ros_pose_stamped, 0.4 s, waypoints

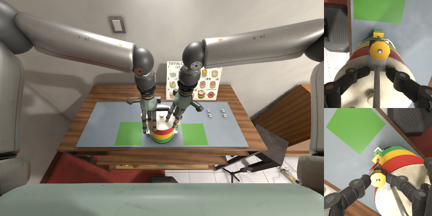R 458 -96 231, -1 1 -100, -73 69 1, 20, tips 0 -19 144, 23 78 145, 0 18 146, -23 78 145. L 456 58 220, 2 0 -100, 100 1 2, 24, tips 0 22 142, 23 -100 131, 0 -20 144, -23 -96 135. Base. Head 0 52. Camera 128 0 699, 61 0 -79, 0 -100 0
right_pose: {position: {x: 0.4579, y: -0.0963, z: 0.2313}, orientation: {x: 0.396, y: -0.918, z: -0.004, w: 0.003}}
right_gripper: {position: 0.0199}
right_thumb: {thumb_x: 0.0000, thumb_y: -0.0194, thumb_z: 0.1443}
right_index: {index_x: 0.0230, index_y: 0.0778, index_z: 0.1453}
right_middle: {middle_x: 0.0000, middle_y: 0.0182, middle_z: 0.1462}
right_ring: {ring_x: -0.0230, ring_y: 0.0779, ring_z: 0.1454}
left_pose: {position: {x: 0.4559, y: 0.0576, z: 0.2205}, orientation: {x: 0.703, y: 0.711, z: 0.005, w: 0.007}}
left_gripper: {position: 0.0240}
left_thumb: {thumb_x: 0.0000, thumb_y: 0.0217, thumb_z: 0.1424}
left_index: {index_x: 0.0230, index_y: -0.1002, index_z: 0.1314}
left_middle: {middle_x: 0.0000, middle_y: -0.0200, middle_z: 0.1438}
left_ring: {ring_x: -0.0230, ring_y: -0.0962, ring_z: 0.1347}
base: {forward: 0.0000, left: 0.0000, turn_left: 0.000}
head: {pan: -0.001, tilt: 0.907}

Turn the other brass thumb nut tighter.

right_pose: {position: {x: 0.4589, y: -0.0963, z: 0.2314}, orientation: {x: 0.395, y: -0.918, z: -0.004, w: 0.003}}
right_gripper: {position: 0.0311}
right_thumb: {thumb_x: 0.0000, thumb_y: -0.0251, thumb_z: 0.1436}
right_index: {index_x: 0.0230, index_y: 0.0791, index_z: 0.1449}
right_middle: {middle_x: 0.0000, middle_y: 0.0238, middle_z: 0.1456}
right_ring: {ring_x: -0.0230, ring_y: 0.0785, ring_z: 0.1451}
left_pose: {position: {x: 0.4545, y: 0.0593, z: 0.2097}, orientation: {x: 0.704, y: 0.711, z: 0.001, w: -0.001}}
left_gripper: {position: 0.0354}
left_thumb: {thumb_x: 0.0000, thumb_y: 0.0275, thumb_z: 0.1450}
left_index: {index_x: 0.0230, index_y: -0.1003, index_z: 0.1316}
left_middle: {middle_x: 0.0000, middle_y: -0.0258, middle_z: 0.1465}
left_ring: {ring_x: -0.0230, ring_y: -0.1006, ring_z: 0.1306}
head: {pan: 0.001, tilt: 0.907}
